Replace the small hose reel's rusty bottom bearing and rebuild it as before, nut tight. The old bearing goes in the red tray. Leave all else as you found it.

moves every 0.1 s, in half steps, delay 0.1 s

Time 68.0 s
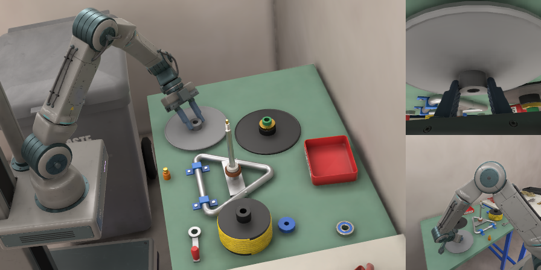C543 R460840624543574448576501565037e405729607

R500502500
hold
hold
R500498500
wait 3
R500500500500500500519
hold
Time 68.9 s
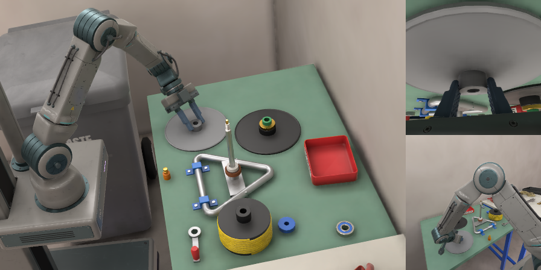C543 R460841624544573448576501565037e405730607

hold
hold
R499492498
R499476498
R503454493500500500494
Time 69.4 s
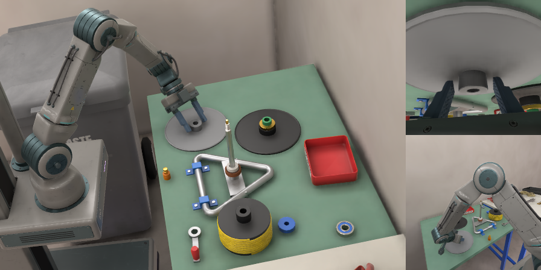C543 R460840624544573448576501565056e405730607

R508432481500502500500
R515422463
R525428441500504500500
R536440423500506500500
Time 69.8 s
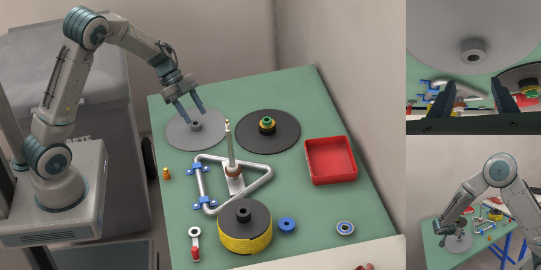C543 R462827620543573448577500564050e400723600

R540454415500506500500
R540466411500506500500
R542476407500506500500
R543484404500506500500
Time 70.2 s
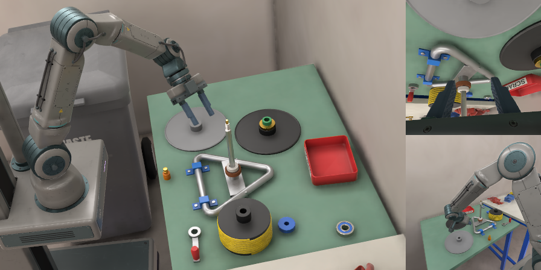C543 R469817602541574446580500561050e396717590

R543492404500504500500
R544504406500504500500
R544516406500506500500
R544530413
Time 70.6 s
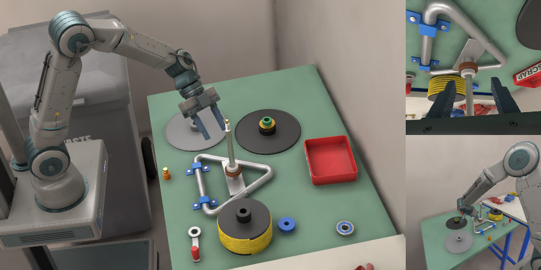C543 R478815582538574445582501558050e396716583

R539548425500504500500
R531556442e549524492
R519550465e539522495
R509536483499500498500e526516501
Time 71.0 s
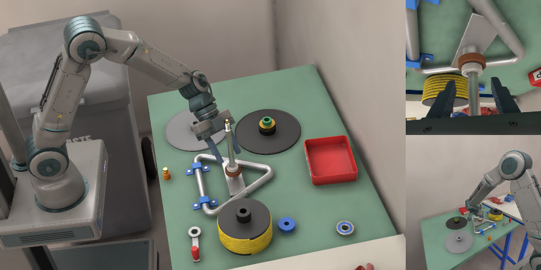C543 R486825566536574444584501555050e405720580

R503518493
R502504499
hold
hold
